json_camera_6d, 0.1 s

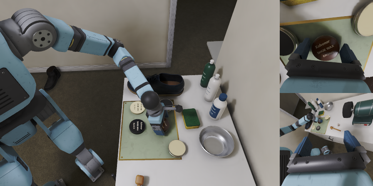R -235 267 265, 74 -13 66, 42 85 -30, 94. L 105 145 853, 36 66 66, -28 75 -60, 88. Camera 781, -6 -64 -77
{"right": {"position": [-0.235, 0.267, 0.265], "rotation": [0.525, -0.501, -0.688, 0.423, 0.855, -0.300], "gripper": 0.094}, "left": {"position": [0.105, 0.145, 0.853], "rotation": [0.891, -0.034, -0.452, -0.277, 0.748, -0.603], "gripper": 0.088}}

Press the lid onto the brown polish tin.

{"right": {"position": [-0.234, 0.267, 0.265], "rotation": [0.525, -0.501, -0.688, 0.423, 0.855, -0.300], "gripper": 0.094}, "left": {"position": [0.105, 0.145, 0.853], "rotation": [0.892, -0.035, -0.451, -0.276, 0.748, -0.604], "gripper": 0.088}}
